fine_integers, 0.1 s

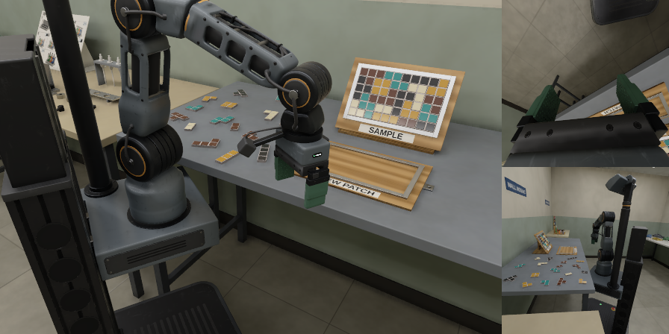R 270 -307 118, 0 0 -100, 0 100 0, 94. Base. Camera -66 -810 500, 37 79 -50, 90 -43 -1
27028,-30716,11786,-4,-31414,2,9400,0,0,0

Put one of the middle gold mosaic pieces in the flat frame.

27272,-29211,11632,-210,-31414,1,5400,14,0,-4
